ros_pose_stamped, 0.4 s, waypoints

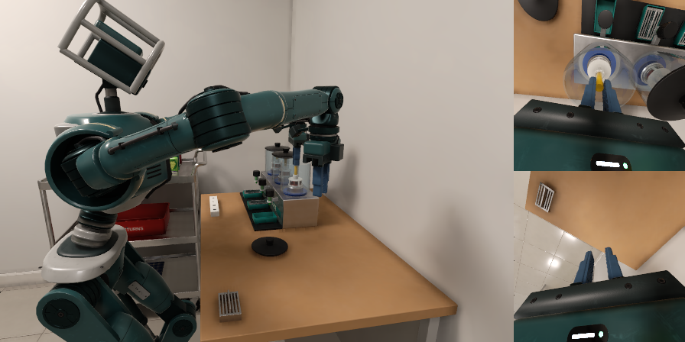R 538 -206 284, 0 0 -100, 69 72 0, 22. L 610 247 247, -1 0 -100, 7 100 0, 14. Base. Camera 284 -850 504, 15 96 -25, 99 -15 0
right_pose: {position: {x: 0.5383, y: -0.2060, z: 0.2837}, orientation: {x: 0.371, y: 0.929, z: 0.000, w: 0.001}}
right_gripper: {position: 0.0223}
left_pose: {position: {x: 0.6102, y: 0.2475, z: 0.2468}, orientation: {x: -0.035, y: -0.999, z: -0.002, w: 0.003}}
left_gripper: {position: 0.0136}
base: {forward: 0.0000, left: 0.0000, turn_left: 0.000}

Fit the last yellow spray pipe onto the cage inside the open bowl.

right_pose: {position: {x: 0.5390, y: -0.2057, z: 0.2837}, orientation: {x: 0.372, y: 0.928, z: 0.000, w: 0.000}}
left_pose: {position: {x: 0.6101, y: 0.2474, z: 0.2339}, orientation: {x: -0.034, y: -0.999, z: -0.002, w: 0.002}}
left_gripper: {position: 0.0086}
base: {forward: 0.0000, left: -0.0001, turn_left: 0.000}
